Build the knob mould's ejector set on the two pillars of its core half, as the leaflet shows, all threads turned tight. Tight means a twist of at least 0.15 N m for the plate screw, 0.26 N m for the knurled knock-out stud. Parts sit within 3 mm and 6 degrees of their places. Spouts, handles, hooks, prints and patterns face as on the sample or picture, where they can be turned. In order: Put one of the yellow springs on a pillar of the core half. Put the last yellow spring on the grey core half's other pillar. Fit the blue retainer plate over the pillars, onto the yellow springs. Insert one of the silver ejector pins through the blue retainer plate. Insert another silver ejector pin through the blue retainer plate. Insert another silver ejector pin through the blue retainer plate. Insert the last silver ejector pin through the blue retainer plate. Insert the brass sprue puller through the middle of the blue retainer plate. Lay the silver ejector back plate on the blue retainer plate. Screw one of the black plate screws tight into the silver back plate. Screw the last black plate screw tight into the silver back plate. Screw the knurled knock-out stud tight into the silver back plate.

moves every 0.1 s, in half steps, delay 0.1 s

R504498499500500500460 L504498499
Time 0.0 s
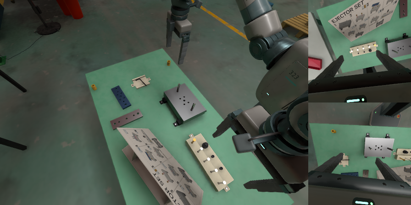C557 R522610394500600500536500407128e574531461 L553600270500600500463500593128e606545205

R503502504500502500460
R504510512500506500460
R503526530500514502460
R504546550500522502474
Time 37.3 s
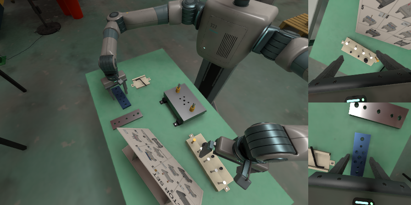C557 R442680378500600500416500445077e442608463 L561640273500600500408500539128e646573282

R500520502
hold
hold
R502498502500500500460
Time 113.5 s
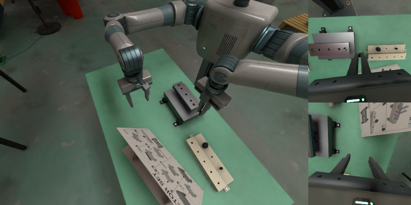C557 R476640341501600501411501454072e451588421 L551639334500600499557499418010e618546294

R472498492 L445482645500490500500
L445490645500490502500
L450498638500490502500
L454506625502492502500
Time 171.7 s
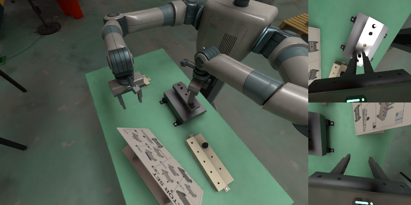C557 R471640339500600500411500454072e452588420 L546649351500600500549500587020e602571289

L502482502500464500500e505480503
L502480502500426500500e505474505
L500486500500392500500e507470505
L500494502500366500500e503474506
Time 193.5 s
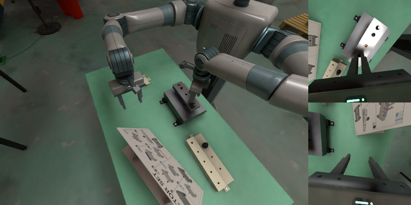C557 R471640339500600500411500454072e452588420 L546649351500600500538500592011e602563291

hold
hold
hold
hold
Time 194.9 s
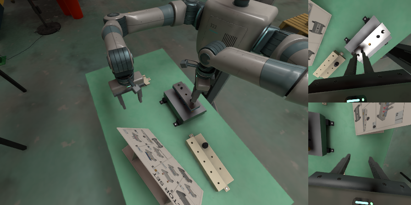C557 R471640339500600500411500454072e452588420 L548641346499600500501500600040e611556291

L521502442500372500500e555490491
L523506441500372500500e550492494
L523512441500372500500e549496492
L521518442500372500500e545500492
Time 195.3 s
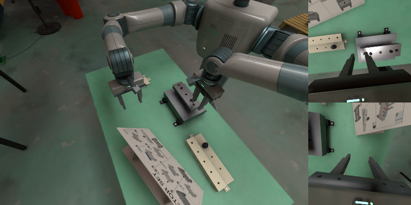C557 R471640339500600500411500454072e452588420 L551641336499600500437500578040e620554289

L521528442500372500500e541506491
L521534442500370500500e537510492
L521540442500370500500e535514490
L521542442500370500500e533516490
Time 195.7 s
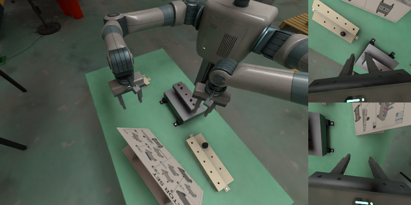C557 R471640339500600500411500454072e452588420 L554646327500600500402500519040e627555288

L521544442500372500500e529516491
L521544442500372500500e529518491
L521544442500372500500e527518491
L521544442500372500500e525520492
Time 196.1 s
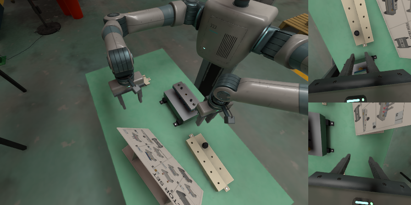C557 R471640339500600500411500454072e452588420 L557653317500600500412500452040e632557287

L521544442500370500500e523520492
L521544442500372500500e521520492
L519542444500376500500e524534488
L518540448498386500500e524546486
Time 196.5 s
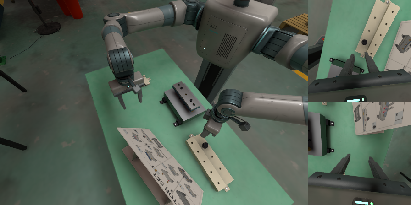C557 R471640339500600500411500454072e452588420 L560660308500600501463500407040e636560286

L517536457500402500500e522548486
L514532465500418500500
L510524474500440500500
L508518485498460500500
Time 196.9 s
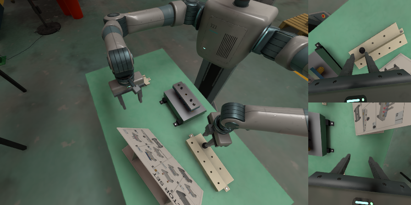C557 R472640339500600500411500454072e452588420 L562666301499600501515501401040e640566284

L505508491498478500500
hold
hold
hold
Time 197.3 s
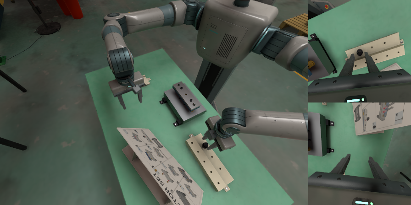C557 R471640339500600500411500454072e452588420 L563668299499600500528500404040e640567284

hold
hold
hold
L499498504
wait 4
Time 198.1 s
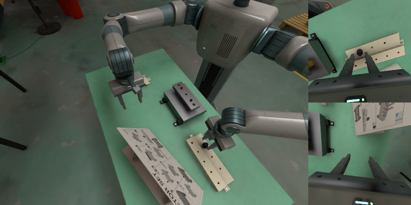C557 R471640339500600500411500454072e452588420 L563668299499600500528500404040e640567284

L500506502
L503516504500500498500
L503526504
L503532504
L500534502
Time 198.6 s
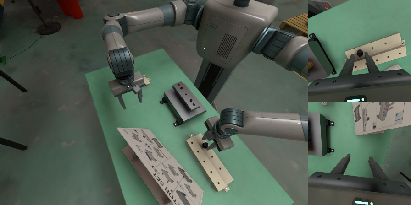C557 R471640339500600500411500454072e452588420 L563671300500600500528500404040e639569283

L500534502
L500530502
L502524502e495526495
L500514502
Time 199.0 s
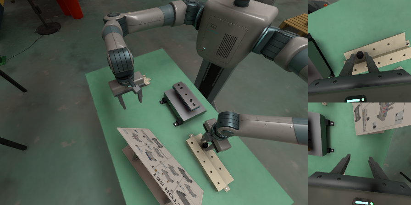C557 R472640339500600500411500454072e452588420 L563676299500600500528500404040e638572282

hold
hold
L500498502500500500460
hold
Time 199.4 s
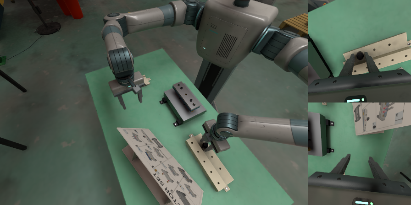C557 R472640339500600500411500454072e452588420 L563677299500600500528500404027e638573282

hold
L500498502
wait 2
L500486502
L500468502
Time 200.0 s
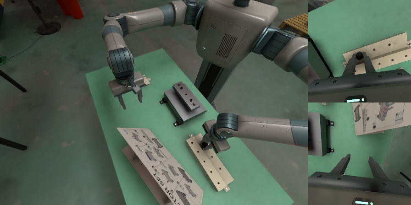C557 R472640339500600500411500454072e452588420 L563677299500600500528500404027e638574282

L499434506500496500500
L497406519500490500500
L484388551500472500500e488436516
L470384588500454500500e463424520
